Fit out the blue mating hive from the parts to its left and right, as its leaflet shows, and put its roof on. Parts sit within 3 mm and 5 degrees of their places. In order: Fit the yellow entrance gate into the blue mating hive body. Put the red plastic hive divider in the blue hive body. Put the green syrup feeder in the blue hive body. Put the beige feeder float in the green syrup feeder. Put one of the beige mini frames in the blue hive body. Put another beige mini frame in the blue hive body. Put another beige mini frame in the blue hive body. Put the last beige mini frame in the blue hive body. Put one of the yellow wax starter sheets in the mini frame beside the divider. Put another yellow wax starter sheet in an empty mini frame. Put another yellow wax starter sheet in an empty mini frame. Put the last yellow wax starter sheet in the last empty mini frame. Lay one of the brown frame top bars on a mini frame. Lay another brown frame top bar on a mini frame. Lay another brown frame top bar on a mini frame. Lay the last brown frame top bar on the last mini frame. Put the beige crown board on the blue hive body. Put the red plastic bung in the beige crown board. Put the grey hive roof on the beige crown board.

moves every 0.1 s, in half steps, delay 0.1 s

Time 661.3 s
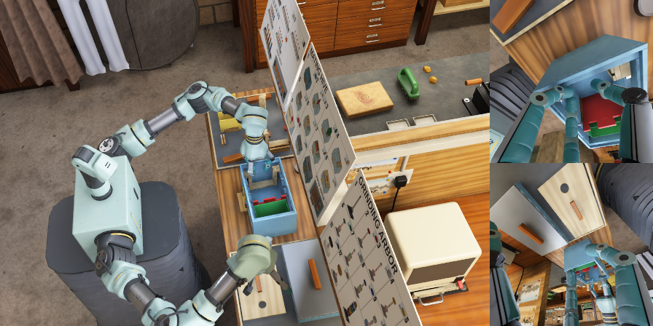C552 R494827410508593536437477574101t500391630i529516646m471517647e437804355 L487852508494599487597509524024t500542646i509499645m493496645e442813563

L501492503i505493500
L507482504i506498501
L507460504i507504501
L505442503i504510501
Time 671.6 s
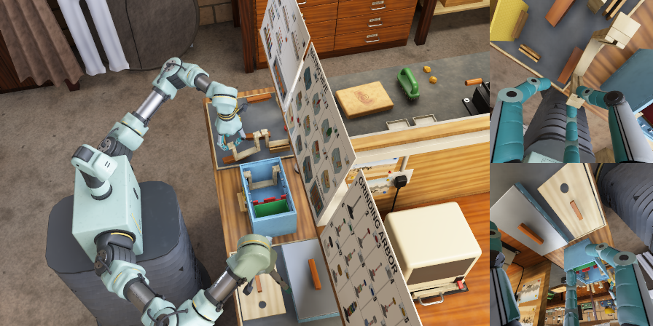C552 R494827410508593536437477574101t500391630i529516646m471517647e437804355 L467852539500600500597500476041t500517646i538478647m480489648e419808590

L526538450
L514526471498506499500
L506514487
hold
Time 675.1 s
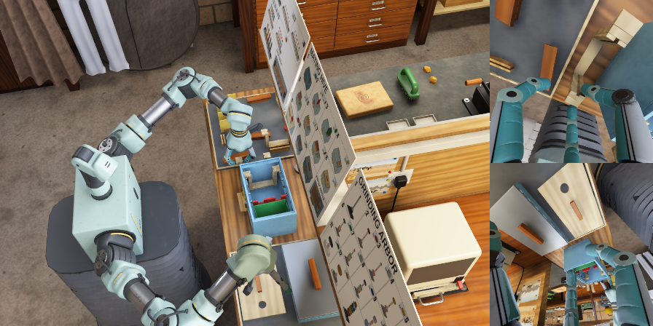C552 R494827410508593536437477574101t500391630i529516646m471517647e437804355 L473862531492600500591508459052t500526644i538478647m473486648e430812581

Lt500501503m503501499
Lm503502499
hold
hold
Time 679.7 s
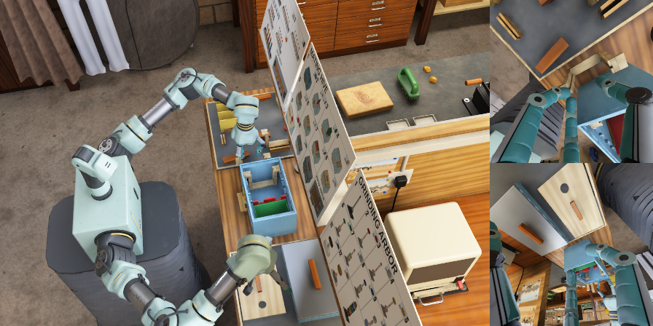C552 R494827410508593536437477574101t500391630i529516646m471517647e437805355 L479854529490599498599511512032t500551647i509495647m491495647e432809576

hold
L499502502
hold
hold
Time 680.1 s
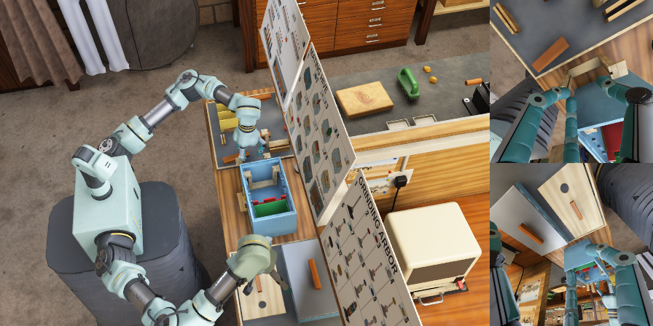C552 R494827410508593536437477574101t500391630i529516646m471517647e437805355 L480856529489599498598511518032t500551647i509495647m491495647e433810576

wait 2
L501504503500502500500
L502510504500504500500
L502518504500506500500
L502522504500506500500
L498524503
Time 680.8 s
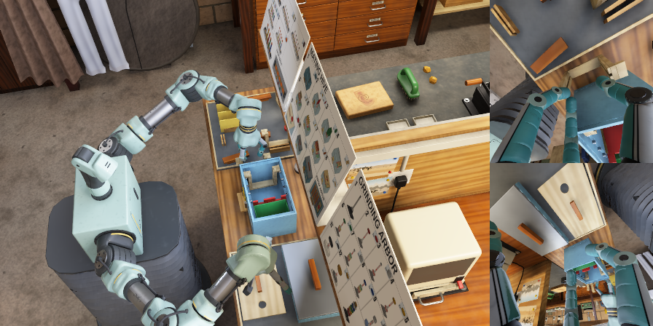C552 R494827410508593536437477574101t500391630i529516646m471517647e437805355 L480857529489599498598511517032t500551647i509495647m491495647e434811576

L496522502
L496514502
hold
hold
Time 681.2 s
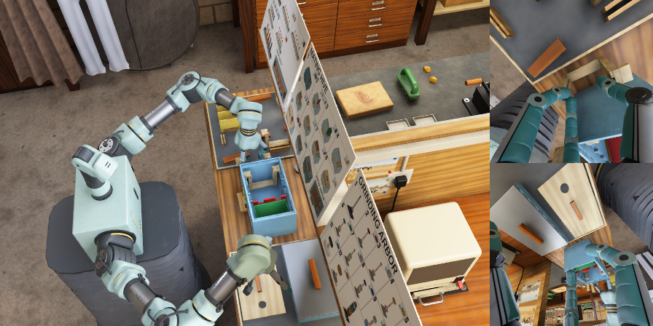C552 R494827410508593536437477574101t500391630i529516646m471517647e437805355 L480861530489599498598511515032t500551647i509495647m491495647e434813576

hold
hold
Lt500514500
hold
Lt500512500
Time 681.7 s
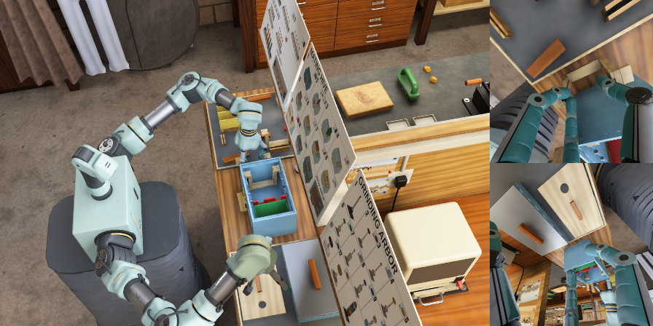C552 R494827410508593536437477574101t500391630i529516646m471517647e437805355 L480861530489599498598511515033t500553647i509495647m491495647e434814576

Lt500514499i499499500
Lt500517497i499497500m500498501
Lt500520495i499495500m500496501
Lt500524493i499491502m500492503
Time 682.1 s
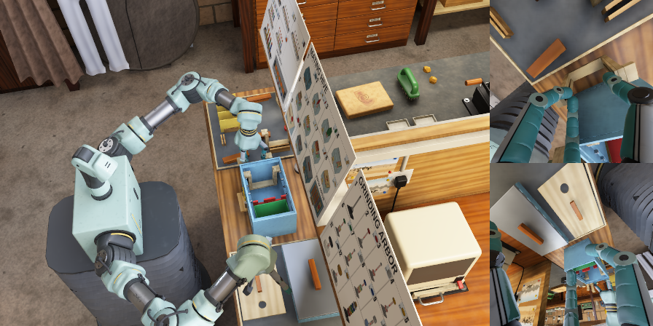C552 R494827410508593536437477574101t500391630i529516646m471517647e437805355 L480861530489599498598511515037t500563648i508499646m492498646e434814576

Lt500524493i500486503m500487504
Lt500524493i503483505m498483505
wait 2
L497486501
L497468501
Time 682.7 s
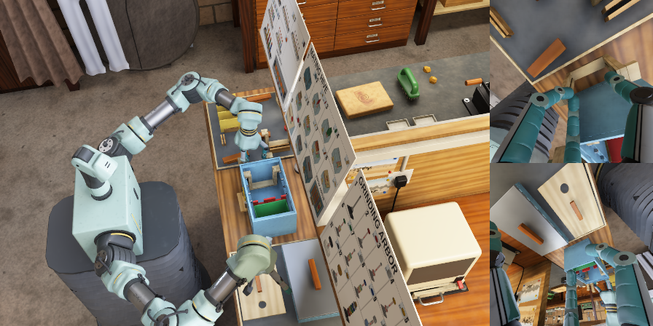C552 R494827410508593536437477574101t500391630i529516646m471517647e437805355 L480861530489599498598511515037t500564647i507500645m493500646e434814576

L499436502
L500404500
L499378497
L501364491499498497500
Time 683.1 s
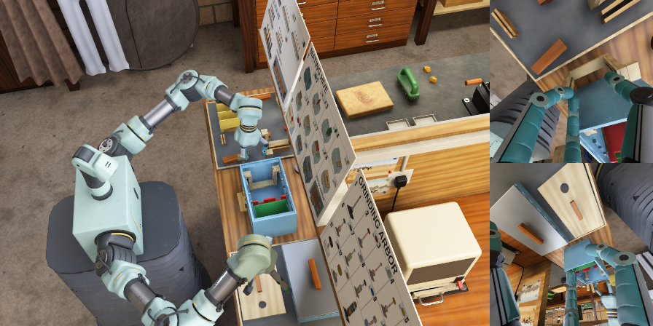C552 R494827410508593536437477574101t500391630i529516646m471517647e437805355 L481854530489599498598511515037t500564647i508500646m493500646e433809575

L503360485
L506366476501496498500
L508386462500496500500
L512410448
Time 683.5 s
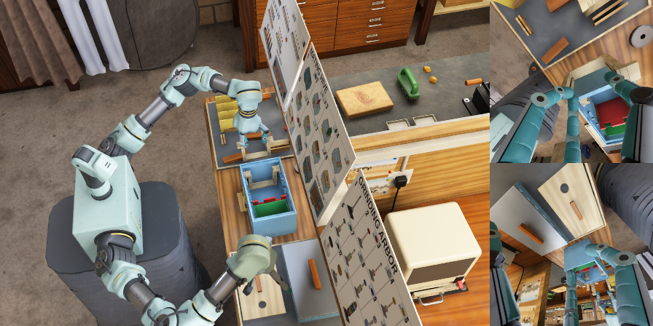C552 R494827410508593536437477574101t500391630i529516646m471517647e437805355 L482834528490599498598510516037t500564647i508500646m493500646e431794566

L517442425
L521466406500498500500
L522494393
L522510393
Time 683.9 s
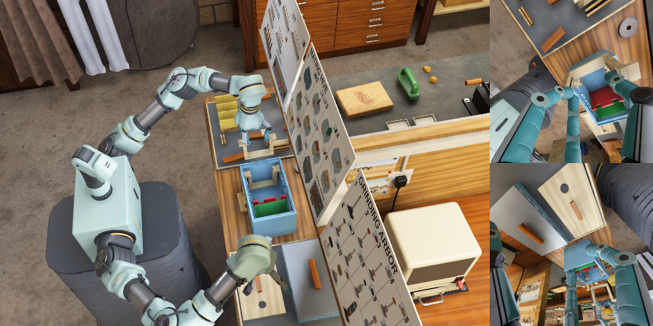C552 R494827410508593536437477574101t500391630i529516646m471517647e437805355 L484823518490599498598511518037t500564647i508500646m493500646e432787552

L517522411
L513524437499498497500
L506518466
L500510486
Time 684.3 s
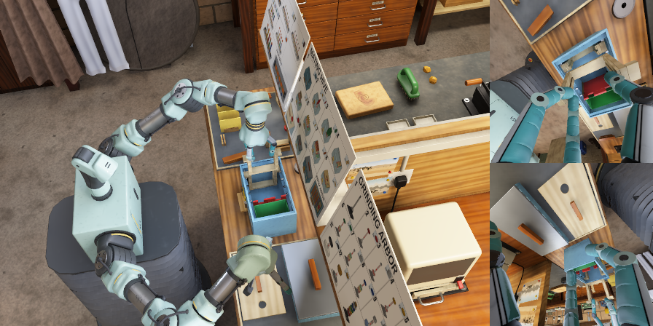C552 R494827410508593536437477574101t500391630i529516646m471517647e437804355 L488825503489599498598511518037t500564647i508500646m493500646e437788540

L498504496
hold
hold
hold
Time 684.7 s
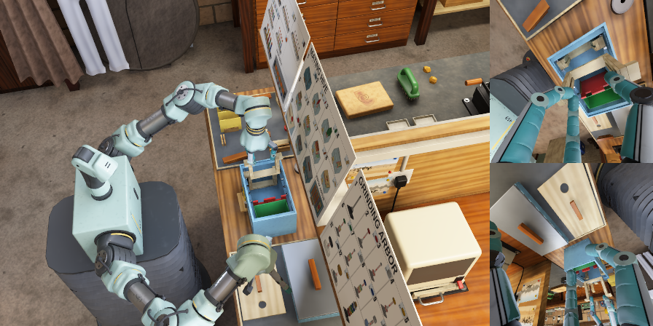C552 R494827410508593536437477574101t500391630i529516646m471517647e437804355 L488826501490600498598510519037t500564647i508500646m493500646e438789540

hold
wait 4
L495498504
hold
hold
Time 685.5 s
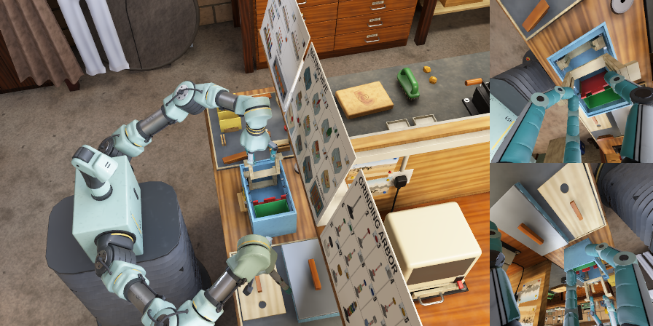C552 R494827410508593536437477574101t500391630i529516646m471517647e437804355 L488826501490600498598510519037t500564647i508500646m493500646e438789540

hold
hold
L496506502498498503500
L495518504496498507500
L495544504e522540517
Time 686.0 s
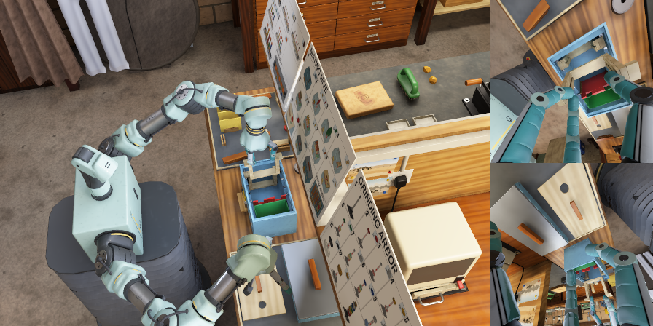C552 R494827410508593536437477574101t500391630i529516646m471517647e437804355 L488827501490599498598511519037t500564647i508500646m493500646e438789540

L495566504e527556532
L496586502
L496590502
L497582501
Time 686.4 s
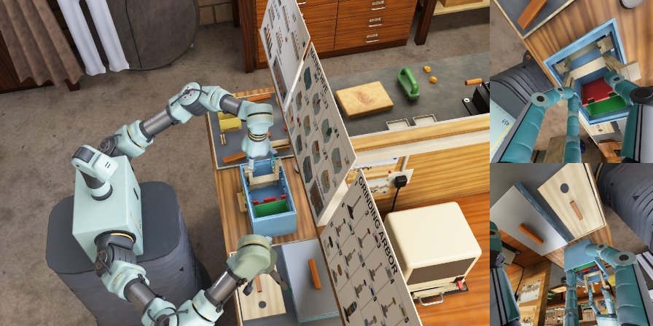C552 R494827410508593536437477574101t500391630i529516646m471517647e437804355 L488837501487599496597513519037t500564647i508500646m493500646e441796544

L496566499
L497542501
hold
L496506502
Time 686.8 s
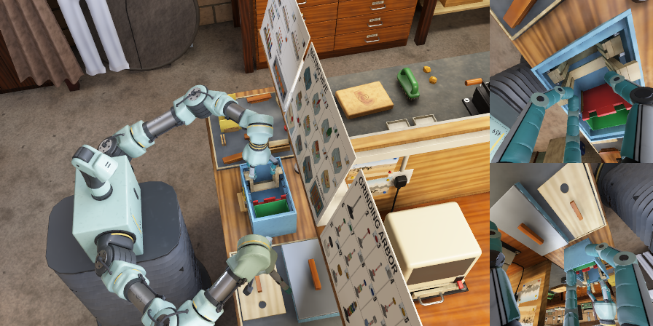C552 R494827410508593536437477574101t500391630i529516646m471517647e437804355 L488847501487599496597513519037t500564647i508500646m493500646e444804549

hold
hold
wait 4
L496498502497500498500
L496500502493500496500
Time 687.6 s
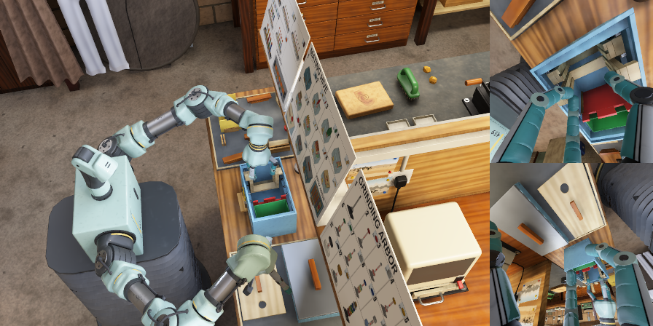C552 R494827410508593536437477574101t500391630i529516646m471517647e437804355 L488848501487599496597513519037t500564647i508500646m493500646e444805550

L498502503490500493500
L498502503487500491500
L498502503487500491500
L496502502487500491500
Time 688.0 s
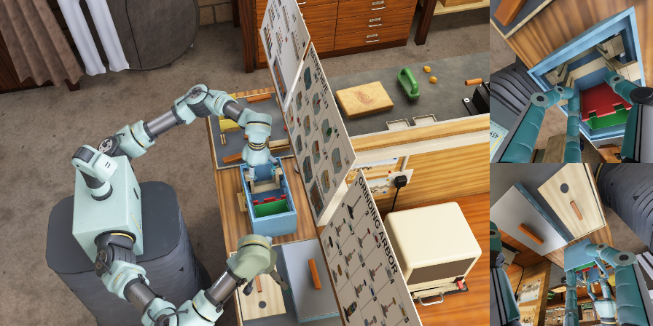C552 R494827410508593536437477574101t500391630i529516646m471517647e437804355 L488848501490599491598511519037t500564647i508500646m493500646e444807553

L497504501
L496506499
L494506501
L493506500
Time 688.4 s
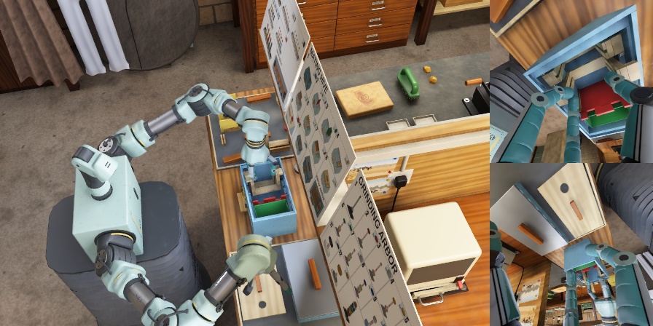C552 R494827410508593536437477574101t500391630i529516646m471517647e437804355 L488849501493599486598509518037t500564647i508500646m493500646e443810557

L494506501
L496508502
L498510503499500502500
L499512502499500504500
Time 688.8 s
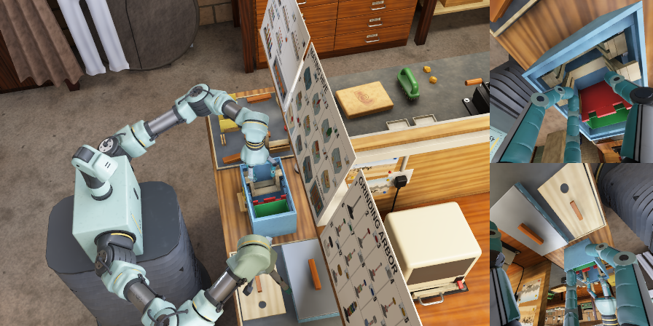C552 R494827410508593536437477574101t500391630i529516646m471517647e437804355 L488850501493599486598509518037t500564647i508500646m493500646e443811557

L499512502498500506500
L499512502498500506500
L499508502498500506500
hold
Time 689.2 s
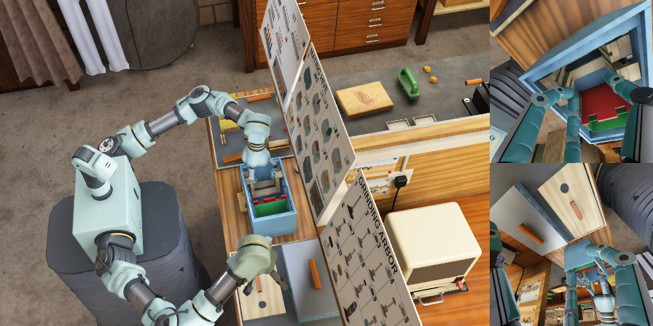C552 R494827410508593536437477574101t500391630i529516646m471517647e437804355 L488853501491599486598512518037t500564647i508500646m493500646e444812557

L497500505
L496500507500500500500
hold
hold
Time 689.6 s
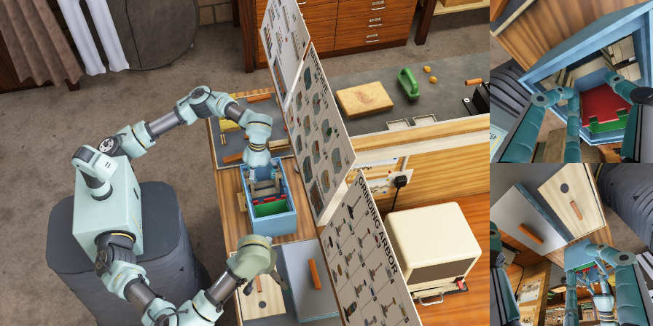C552 R494827410508593536437477574101t500391630i529516646m471517647e437804355 L488853501489598486597513518037t500564647i508500646m493500646e444813557

L496500502
L496502502
L497502501506500502500
L498502499511500502500
L498502499517500504500
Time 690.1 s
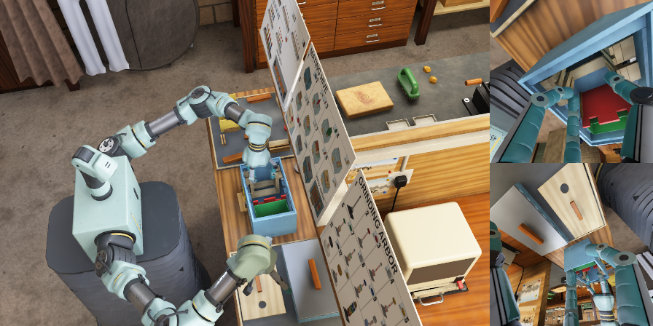C552 R494827410508593536437477574101t500391630i529516646m471517647e437804355 L488854501489598486597513518037t500564647i508500646m492500646e444813557

L499502497518500502500
hold
hold
hold
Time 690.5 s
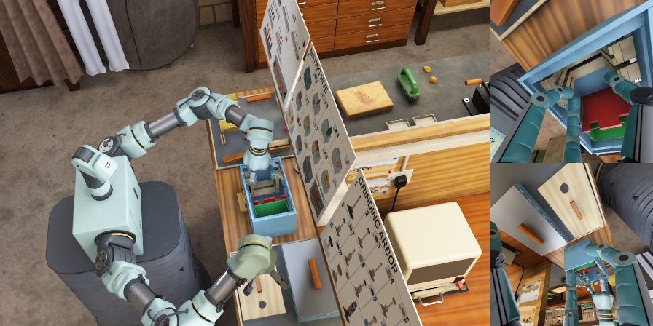C552 R494827410508593536437477574101t500391630i529516646m471517647e437804355 L488854501488599494597513519037t500564647i508500646m493500646e445810552

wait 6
L496498499
hold
hold
L497498501
hold
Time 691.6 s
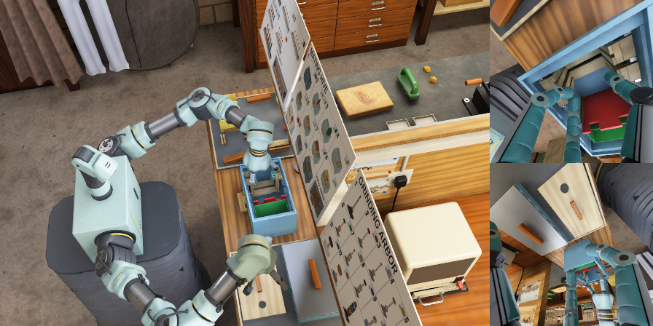C552 R494827410508593536437477574101t500391630i529516646m471517647e437804355 L488854501488599495597513519037t500564647i508500646m493500646e445810552

hold
Lt500482500i503498500m497498500
Li505497500m495497500
Li506498500m494498500
Li506499500m494499500
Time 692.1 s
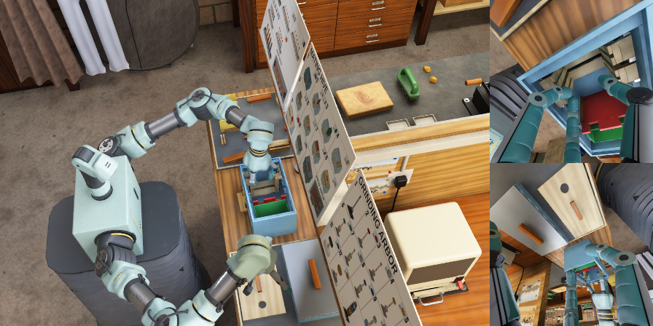C552 R494827410508593536437477574101t500391630i529516646m471517647e437804355 L488854501488599495597513519031t500550647i510498645m490498646e445810552

Li503500501m497500501
Li500501501m500501501
Li495502501m506502501
Li492502500m508502500
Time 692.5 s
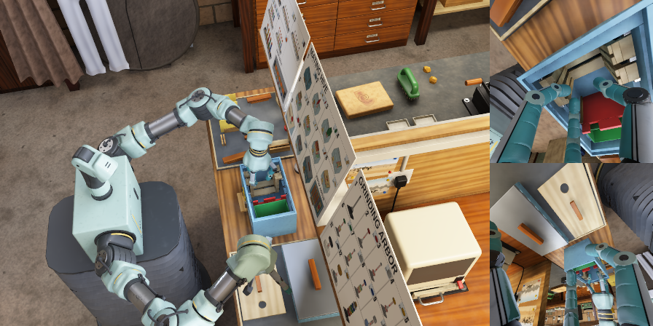C552 R494827410508593536437477574101t500391630i529516646m471517647e437804355 L488854501488599495597513519033t500547647i513499646m487499647e445810552

Li492501499m509501499
Li497499499m502499499
Li501497500m499497500
Lm498496500
Li501497501
Li502495501m498494500
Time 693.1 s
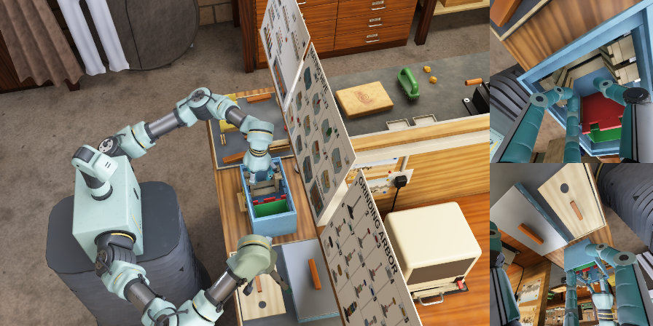C552 R494827410508593536437477574101t500391630i529516646m471517647e437804355 L488855501488599495597513519026t500546647i508498646m492498646e445810552

L497496501i502493502m497493500
L502492501i503491503m497491501
L503482502i504490504m496491502
L502460501i505491503m497492503
L497440501i505493503m498495504
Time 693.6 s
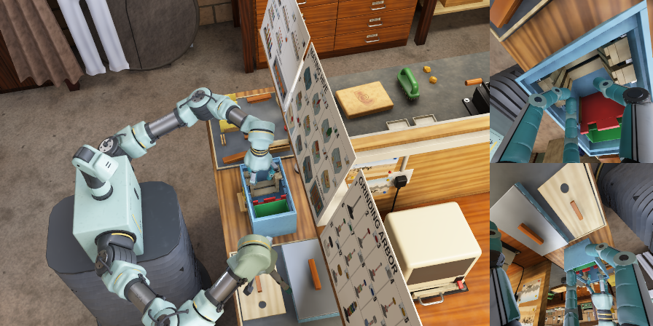C552 R494827410508593536437477574101t500391630i529516646m471517647e437804355 L489854501488599495597513519029t500546647i508494647m491493646e445809551

L496434502502500501500i499505498m502505500
L498442503
L499462502i496507498
Li498502499
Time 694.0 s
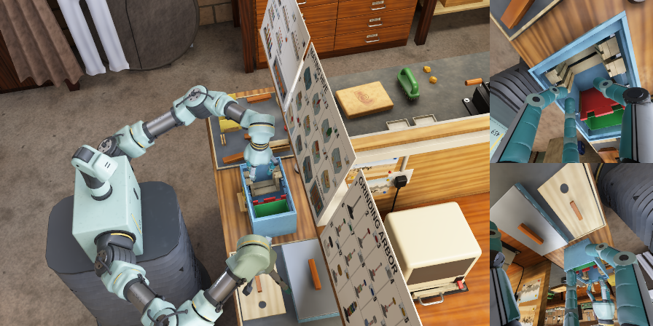C552 R494827410508593536437477574101t500391630i529516646m471517647e437804355 L489845501488599496597513519031t500546647i510494647m490493648e444803548

hold
hold
hold
hold
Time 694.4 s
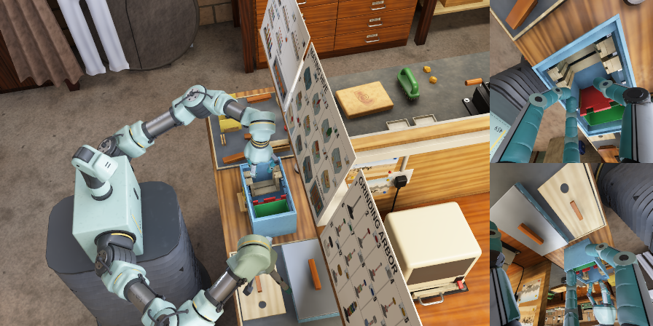C552 R494827410508593536437477574101t500391630i529516646m471517647e437804355 L489843501487599496597513519028t500546647i508496646m491495647e443801546

L496498502
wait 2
L504504512501500496500
L509510523501500491500
L518518535504500483500
L520526539506500480500
L516532534506500480500
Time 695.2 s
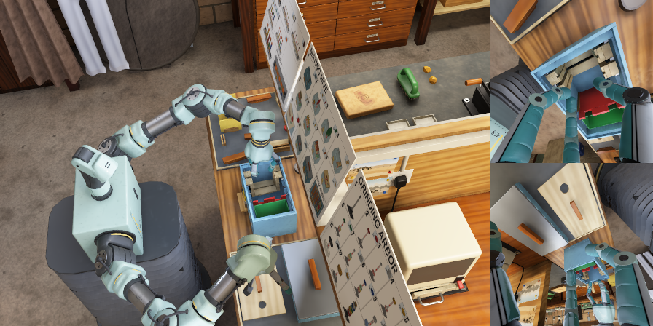C552 R494827410508593536437477574101t500391630i529516646m471517647e437804355 L491845503491600497598510519028t500546647i508496646m491495647e443802549

L511538524
L503536514503500492500
L500530507
L498518503
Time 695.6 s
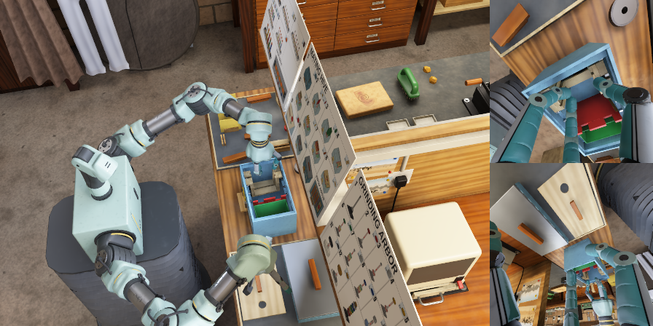C552 R494827410508593536437477574101t500391630i529516646m471517647e437804355 L494850508499600499598501520028t500546647i508496646m491495647e443806554

hold
L497502501
L498500499
L498498496
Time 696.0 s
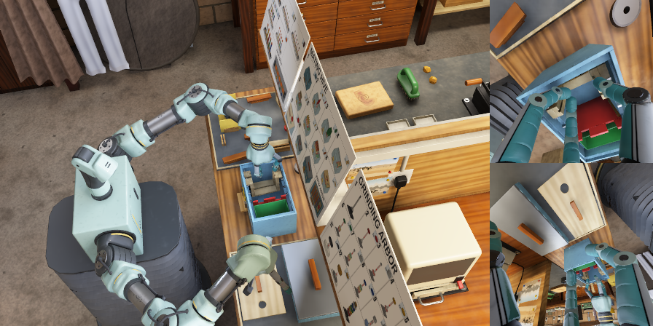C552 R494827410508593536437477574101t500391630i529516646m471517647e437804355 L494853508500600500598500519028t500546647i508496646m491495647e443807555

L499498494
L499498494
L499498494
hold
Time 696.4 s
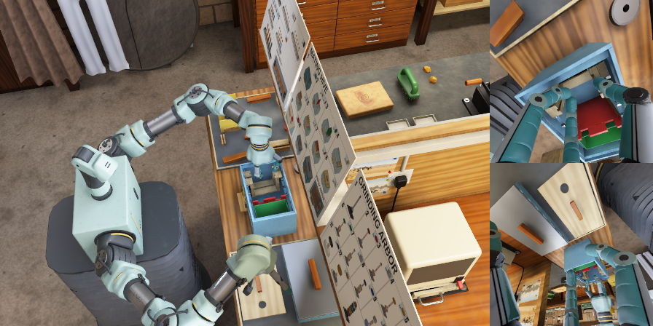C552 R494827410508593536437477574101t500391630i529516646m471517647e437804355 L494853507500600500598500520028t500546647i508496646m491495647e443807554

hold
L496492502
L496486507
L495472508
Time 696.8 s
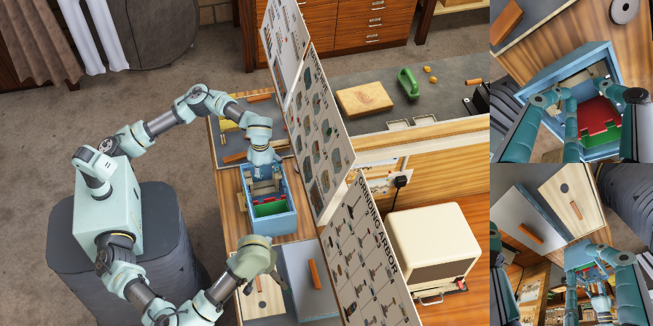C552 R494827410508593536437477574101t500391630i529516646m471517647e437804355 L494852507500600500598500519028t500546647i508496646m491495647e443807554

L496462509
L495458508
L496464507
L495474504
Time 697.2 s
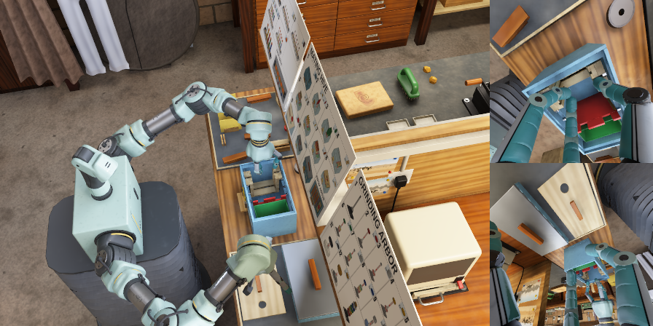C552 R494827410508593536437477574101t500391630i529516646m471517647e437804355 L494847508500600500598500519028t500546647i508496646m491495647e442804553

hold
hold
hold
hold
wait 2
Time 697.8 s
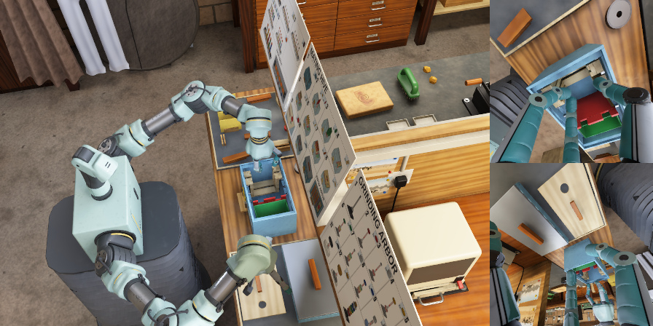C552 R494827410508593536437477574101t500391630i529516646m471517647e437804355 L494845508500600500598501519028t500546647i508496646m491495647e442802553

Lt500499500i507496500m493496500
hold
Li507496500
Li508495500m493496499
Li508495500m492495500
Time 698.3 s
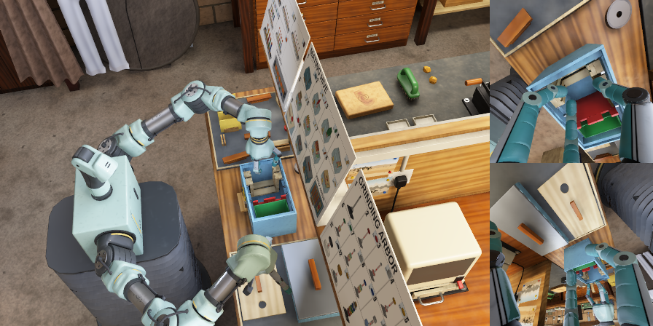C552 R494827410508593536437477574101t500391630i529516646m471517647e437804355 L494845508500600500598500519037t500546647i515492646m485491647e442802553

Li509494501m491495500
hold
Li504498500
hold
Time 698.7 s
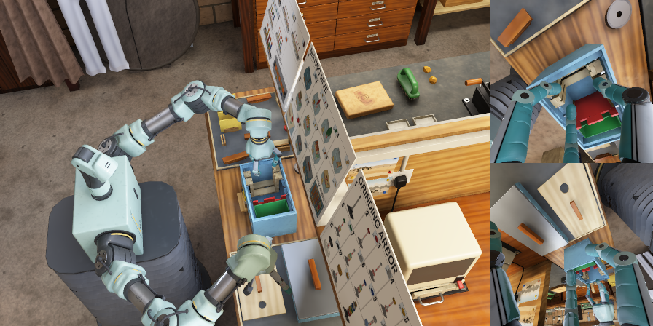C552 R494827410508593536437477574101t500391630i529516646m471517647e437804355 L494845508500600500598500519051t500546647i524486647m477486647e442802553

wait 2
L499496516
L501494532
L506492561502500494500
L506490585502500489500e481508555
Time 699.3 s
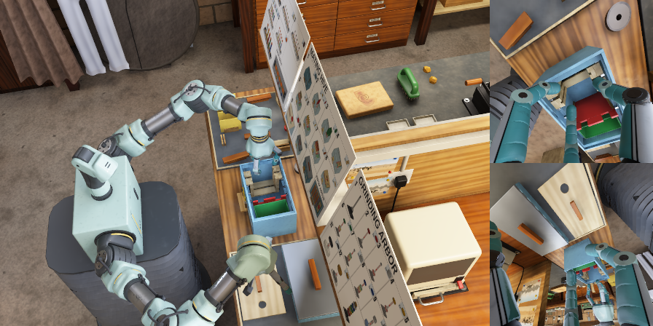C552 R494827410508593536437477574101t500391630i529516646m471517647e437804355 L494845510500600500598500519052t500546647i525486646m476486647e441802554

L510492609503502481500
L510498624504502476500
L511506634505504470500
L512514636506504466500
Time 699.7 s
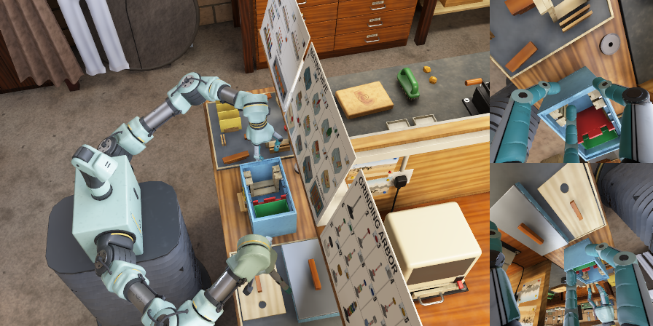C552 R494827410508593536437477574101t500391630i529516646m471517647e437804355 L497844526509600501598491519052t500546647i525486646m476486647e437803564

L510520635506504466500
L512526632507504467500
L510532624506504473500
L510536609504502479500
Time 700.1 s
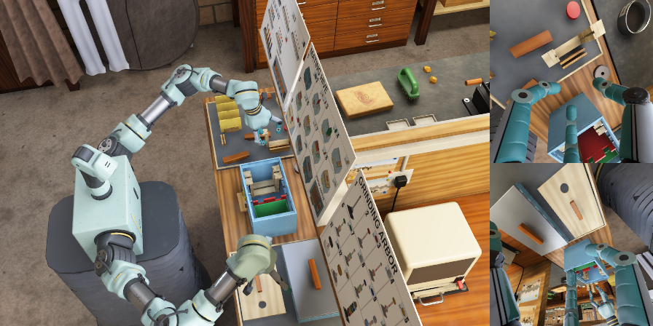C552 R494827410508593536437477574101t500391630i529516646m471517647e437804355 L499848546526596504595473516052t500545647i525486646m476486647e429809581

L506538583
L503534557
L501522532
L499510516501500498500
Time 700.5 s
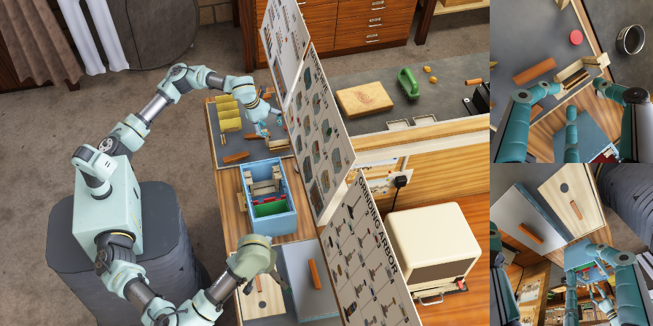C552 R494827410508593536437477574101t500391630i529516646m471517647e437804355 L501853559533594505593467515052t500545647i525486646m476486647e422815590

hold
hold
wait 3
L497506501
L497514501
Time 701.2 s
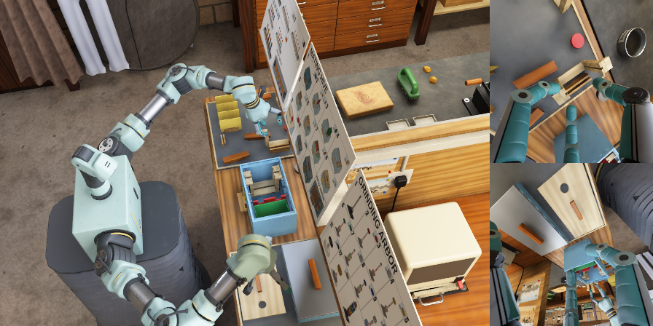C552 R494827410508593536437477574101t500391630i529516646m471517647e437804355 L501854560534594505593466515052t500545647i525486646m476486647e422816591

L497522501
L497524501
L497524501
L497520501
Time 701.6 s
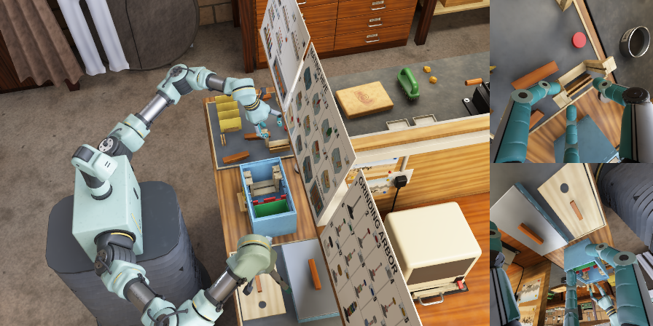C552 R494827410508593536437477574101t500391630i529516646m471517647e437804355 L501857560533594505593466515052t500545647i525486646m476486647e422818592

hold
L497506501
hold
hold
